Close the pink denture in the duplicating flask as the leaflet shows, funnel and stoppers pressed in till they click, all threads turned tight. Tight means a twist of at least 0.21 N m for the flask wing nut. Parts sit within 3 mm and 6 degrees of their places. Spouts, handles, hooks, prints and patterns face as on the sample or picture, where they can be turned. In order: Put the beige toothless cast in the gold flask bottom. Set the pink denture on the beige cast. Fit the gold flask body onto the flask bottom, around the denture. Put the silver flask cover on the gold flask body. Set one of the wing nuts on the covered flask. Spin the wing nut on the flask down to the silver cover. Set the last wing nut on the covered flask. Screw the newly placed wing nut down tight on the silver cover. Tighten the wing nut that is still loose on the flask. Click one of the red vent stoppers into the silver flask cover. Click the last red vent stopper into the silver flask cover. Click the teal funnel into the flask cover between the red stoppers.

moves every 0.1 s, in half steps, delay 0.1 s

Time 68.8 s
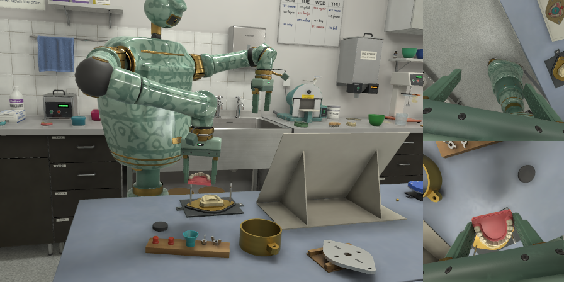C511 R497580493500600499400500498067e436506459 L550538593499600500448499414110e549482665

R544522597502462500500
R533542573500472500500
R521560547500482500500
R509568521
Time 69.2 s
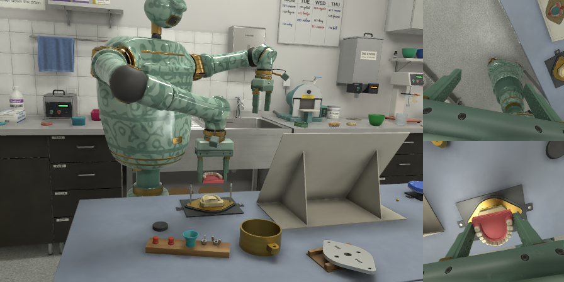C511 R504588509499600499403499477067e451511465 L550538593499600499448499414110e549482665

R503560505502498498500
R500536498
hold
hold
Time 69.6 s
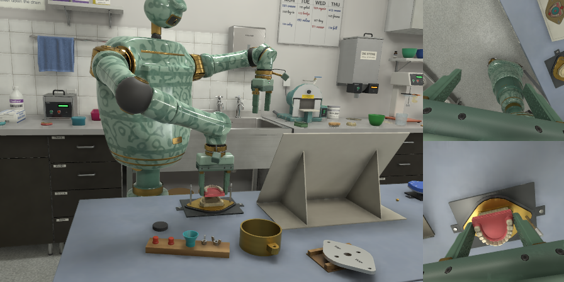C511 R505597509500600500403500476067e451516467 L550538593499600499448499414110e549482665

hold
hold
R494502518
R490508531
R491514525
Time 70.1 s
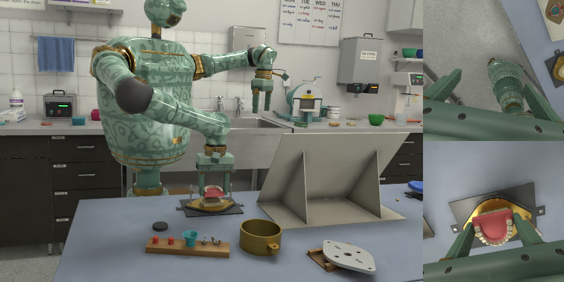C511 R504597510500600500403500476067e451516467 L550538593499600499448499414110e549482665

R496520509
R498524500
R500522500
R500512500
